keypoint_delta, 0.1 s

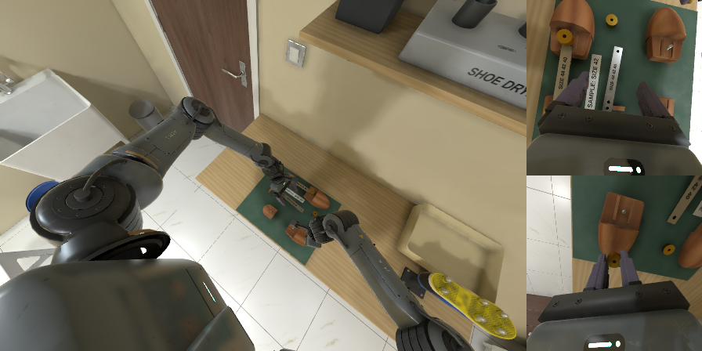R 198 810 74, 0 100 0, 23 0 97, 24. L 129 835 266, 46 81 -38, -63 0 -77, 86. Base. Camera 903, 0 91 41, 100 0 0

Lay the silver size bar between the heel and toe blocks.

R500500500505500523494500476 L504499502494500499499500494 B500500500
